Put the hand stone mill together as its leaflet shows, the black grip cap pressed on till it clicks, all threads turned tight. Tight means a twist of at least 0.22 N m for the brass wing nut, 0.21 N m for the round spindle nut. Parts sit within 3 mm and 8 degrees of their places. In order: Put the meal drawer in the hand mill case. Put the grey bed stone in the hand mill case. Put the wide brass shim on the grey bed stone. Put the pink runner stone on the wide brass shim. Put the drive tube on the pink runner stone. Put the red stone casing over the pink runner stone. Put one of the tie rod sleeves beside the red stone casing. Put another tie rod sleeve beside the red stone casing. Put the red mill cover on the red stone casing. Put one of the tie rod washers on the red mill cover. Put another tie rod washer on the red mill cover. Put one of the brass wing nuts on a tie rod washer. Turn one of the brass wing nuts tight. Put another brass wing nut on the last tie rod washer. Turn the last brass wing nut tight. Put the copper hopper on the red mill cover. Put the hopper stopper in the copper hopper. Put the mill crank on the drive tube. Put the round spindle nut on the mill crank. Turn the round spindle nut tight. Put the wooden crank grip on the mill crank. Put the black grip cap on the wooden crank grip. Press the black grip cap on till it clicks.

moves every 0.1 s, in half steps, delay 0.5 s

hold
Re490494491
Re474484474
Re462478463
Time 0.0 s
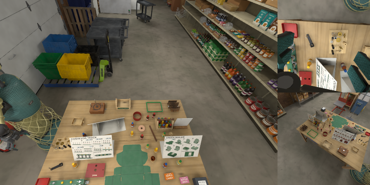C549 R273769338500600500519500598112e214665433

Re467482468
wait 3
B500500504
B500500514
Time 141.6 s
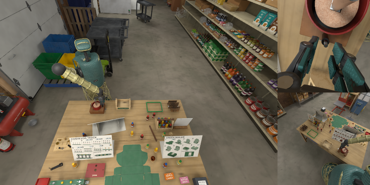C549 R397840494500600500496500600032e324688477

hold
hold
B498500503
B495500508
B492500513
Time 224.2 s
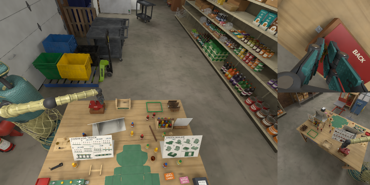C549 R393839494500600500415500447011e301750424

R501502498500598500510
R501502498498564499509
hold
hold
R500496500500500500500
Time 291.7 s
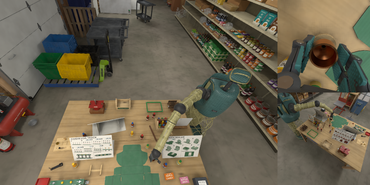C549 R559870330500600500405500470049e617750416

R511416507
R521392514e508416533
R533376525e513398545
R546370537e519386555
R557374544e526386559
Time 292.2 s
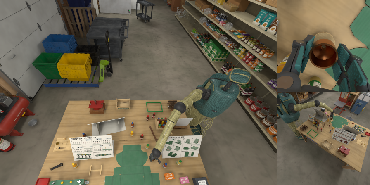C549 R559864330500600500405500470049e617748417

R563380550e531388564
R571386554e536392567
R575392559e541398571
R579394560e545404574
R579396560e546410576
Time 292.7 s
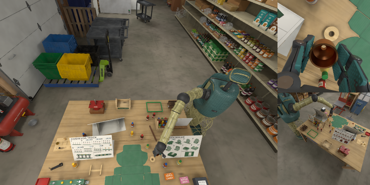C549 R567834337499600499405499470049e620723427

R579398560e548416577
R574408557e547428572
R567422551e545442566
R550454538
R531482525
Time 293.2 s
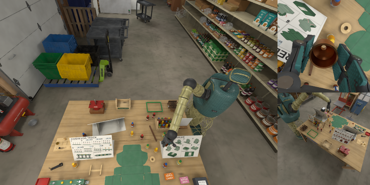C549 R588802353499600499405499470049e633689451

R514500510
hold
hold
hold
B499500499
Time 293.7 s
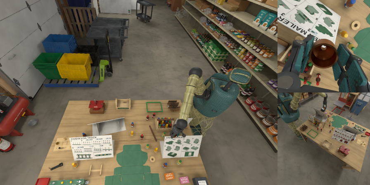C549 R603786365499600499405499470049e643675466

B492500489
B479501472
R498494514 B467501462
B462501460
B465500463
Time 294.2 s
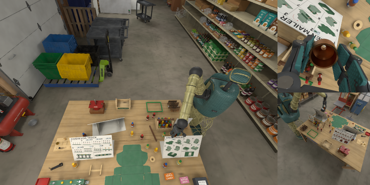C549 R603786366500600500405500470049e643675466

B475500475
hold
R503506482 B496499504
B495499507
B491499511
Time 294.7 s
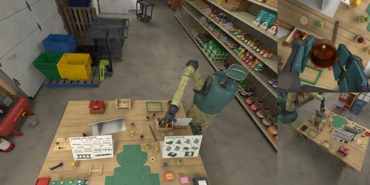C549 R591785411500600498401500486049e646675502

B487499517
R502498501 B484499524
R504500491 B481499531
B478498536
B474498541
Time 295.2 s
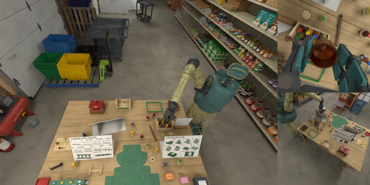C549 R594787411500600500401500485049e648675504

R503496503 B470498545
B468498549
B465497554
B461497558
R502498499 B458497560
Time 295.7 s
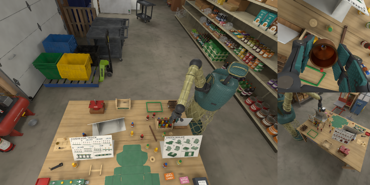C549 R610786402500600500403500475049e654675501

B456497563
B454496567
R502500501 B452496571
R502500501500498500500 B451496572
B448496575
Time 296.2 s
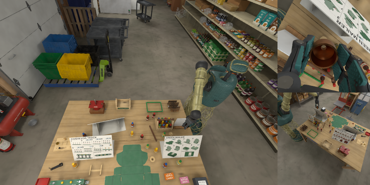C549 R648786386500600500411500454049e670675492

B446495577
R501498502 B446495579
B445495580
B444495581
B442495583
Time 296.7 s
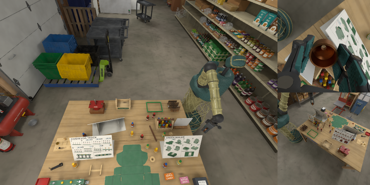C549 R692786380500600500425500433049e685675488

R499496502498500499500 B442495585
B442494586
B442494585
B443495582
B443495582
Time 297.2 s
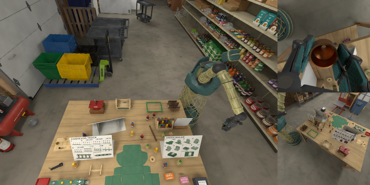C549 R754787390500600500452500412049e713675490

B443495582
B444495580
B446495578
B447495576
B449496572
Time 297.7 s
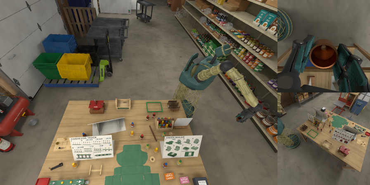C549 R807786418500600500483500401049e736675500

B450496570
R498498501 B452496567
B454496564
R498500499 B457497560
B459497556
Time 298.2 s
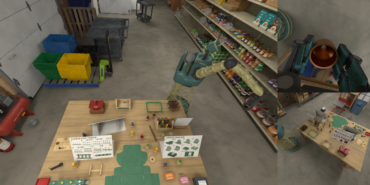C549 R843786455500600500512500401049e750675512

B462498552
B464498547
B467498544
B470499540
R500498500 B474499534
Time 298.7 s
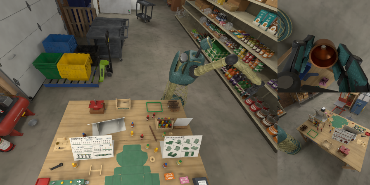C549 R866786498500600500537499407049e762675528

R499500498 B477499530
B480499526
R500500500 B483499521
R500498500 B486500517
R499498498500502500500 B490500513
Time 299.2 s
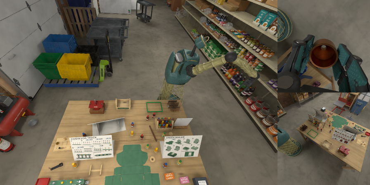C549 R875786533501600500555499417049e767675544

B494500509
hold
B497500503
B494500503
B489500501
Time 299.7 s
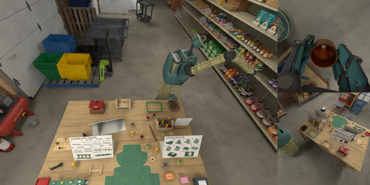C549 R875786547501600500561499421049e768675550

B483500500
B477500498
B472500496
B467500495
B462500495
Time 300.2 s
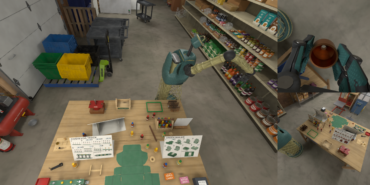C549 R874786549500600500562500422049e766675551

B457501495
B453501495
B448501498
B444501498
B441501498
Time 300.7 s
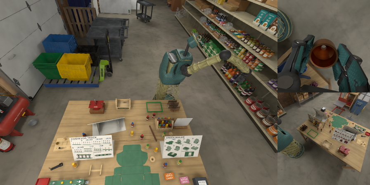C549 R861786550500600500563500422049e754675551

B438501499
B434501500
B432500501
B430500502
B428500500
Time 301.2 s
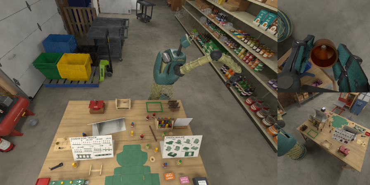C549 R832786548500600500562500422049e727675550

B427501500
B426501500
B425500502
B426500502
B425500500
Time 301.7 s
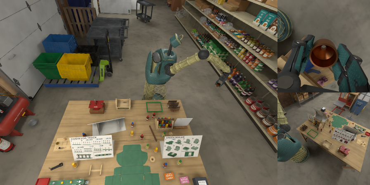C549 R792786548501600500562499422049e684675549

B425500500
B426500501
B429500500
B431500500
B433500500
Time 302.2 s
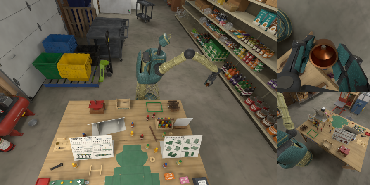C549 R752786547501600500562499422049e644675548

B435500500
B438500500
B441500500
B445500501
B449500501
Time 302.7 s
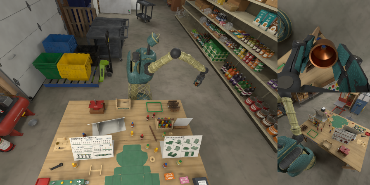C549 R713786546501600500562500422049e605675548

B453500500
B458500500
B463500500
B468500500
B472500500
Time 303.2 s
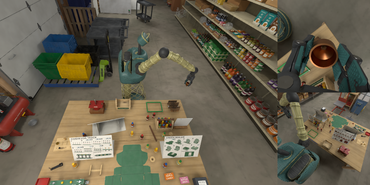C549 R685786546501600500562499422049e580675547

B478500500
B483500500
B489500500
B494500500
B498500498
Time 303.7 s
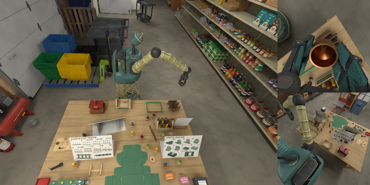C549 R663786545501600500562499422049e555675547

B499500491
B498500481
R496498499 B497500471
R495498497 B496500461
B495500452
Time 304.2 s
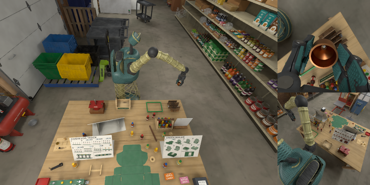C549 R657786545501600500562499422049e550675547

R498498499 B494501444
B493501437
R496496501 B492501431
R496498501 B491501427
B491501424
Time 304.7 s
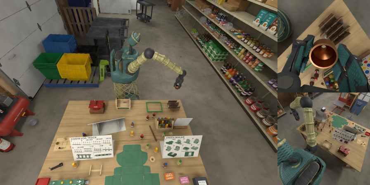C549 R641786523501600500552500415049e534675538

R499498502 B491501421
B491501419
B490501418
B490501421
B491501424
